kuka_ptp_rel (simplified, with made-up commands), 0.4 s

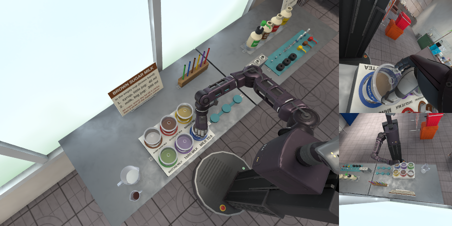R joints 70 35 -88 98 109 -69 -76, 390 -26 165, 0 3 -100, -63 77 2, 75, tips 12 -7 104, 18 81 105, 3 81 103, -11 75 102, -23 76 91. Torso joints 742. Base. Camera 362 353 1186, 20 -32 -93, -82 -57 2

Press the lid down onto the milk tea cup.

PTP_REL {A1 0.95, A2 0.28, A3 0.51, A4 0.86, A5 0.58, A6 -0.69, A7 0.91}
GRIP(60.6)
SET_thumb({thumb_x -0.5, thumb_y -23.0, thumb_z -1.3})
SET_index({index_x 0.1, index_y 13.9, index_z -0.4})
SET_middle({middle_x 0.1, middle_y 8.9, middle_z -0.1})
SET_ring({ring_x 0.0, ring_y 3.1, ring_z 0.0})
SET_little({little_x -0.2, little_y 2.8, little_z -1.0})
